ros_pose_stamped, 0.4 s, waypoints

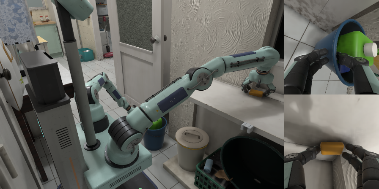R 855 -395 836, 45 18 -87, -27 96 6, 71, tips 0 -45 176, 15 52 178, -15 45 178. L 623 472 261, 49 -42 -76, 34 -71 62, 17, tips 0 20 177, 15 -21 178, -15 -20 178. Camera -247 -807 1354, 51 73 -46, 81 -59 -4
right_pose: {position: {x: 0.8547, y: -0.3955, z: 0.8359}, orientation: {x: -0.125, y: 0.960, z: 0.064, w: 0.243}}
right_gripper: {position: 0.0709}
right_thumb: {thumb_x: 0.0000, thumb_y: -0.0451, thumb_z: 0.1762}
right_index: {index_x: 0.0152, index_y: 0.0515, index_z: 0.1775}
right_middle: {middle_x: -0.0152, middle_y: 0.0451, middle_z: 0.1779}
left_pose: {position: {x: 0.6228, y: 0.4724, z: 0.2613}, orientation: {x: 0.905, y: 0.249, z: 0.193, w: 0.287}}
left_gripper: {position: 0.0174}
left_thumb: {thumb_x: 0.0000, thumb_y: 0.0195, thumb_z: 0.1766}
left_index: {index_x: 0.0152, index_y: -0.0206, index_z: 0.1777}
left_middle: {middle_x: -0.0152, middle_y: -0.0203, middle_z: 0.1776}

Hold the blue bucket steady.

right_pose: {position: {x: 0.8553, y: -0.3966, z: 0.8339}, orientation: {x: -0.125, y: 0.960, z: 0.060, w: 0.243}}
right_gripper: {position: 0.0698}
right_thumb: {thumb_x: 0.0000, thumb_y: -0.0464, thumb_z: 0.1761}
right_index: {index_x: 0.0152, index_y: 0.0468, index_z: 0.1776}
right_middle: {middle_x: -0.0152, middle_y: 0.0453, middle_z: 0.1789}
left_pose: {position: {x: 0.6230, y: 0.4722, z: 0.2612}, orientation: {x: 0.905, y: 0.249, z: 0.193, w: 0.287}}
left_gripper: {position: 0.0100}
left_thumb: {thumb_x: 0.0000, thumb_y: 0.0180, thumb_z: 0.1767}
left_index: {index_x: 0.0152, index_y: -0.0143, index_z: 0.1782}
left_middle: {middle_x: -0.0152, middle_y: -0.0140, middle_z: 0.1781}
